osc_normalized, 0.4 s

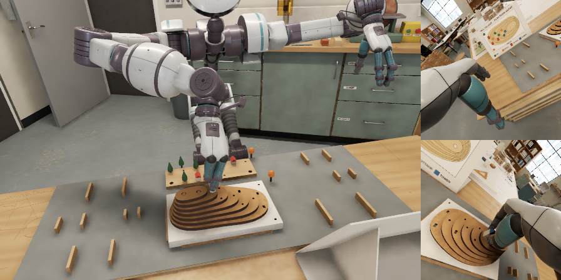R 903 -146 909, 3 -17 -99, 100 -5 4, 1, tips 21 43 153, 24 75 155, 9 55 79. L 605 474 1041, 0 0 -100, -100 0 0, 119, tips 21 14 152, 30 -130 154, 6 -130 154. Base. Camera 1500 -213 1393, -85 10 -51, 15 99 -6

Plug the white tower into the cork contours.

[0.000, 0.000, -0.021, 0.000, 0.000, 0.000, 0.95, -0.007, -0.061, 0.015, -0.009, 0.053, 0.015, 0.000, 0.000, 0.000, 0.000, 0.000, 0.000, 0.000, 0.000, 0.000, -1.00, 0.000, 0.000, 0.000, 0.000, 0.000, 0.000, 0.000, 0.000, 0.000, 0.000, 0.000, 0.000]
